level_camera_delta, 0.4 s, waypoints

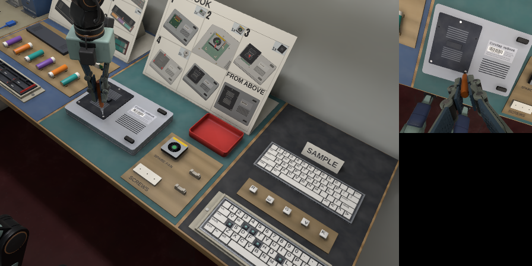R -206 622 699, 0 100 1, 100 0 -3, 11. Base. Camera 739, 7 73 68, 100 -9 0

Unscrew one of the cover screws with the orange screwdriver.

R497501501500610499495 B500500500
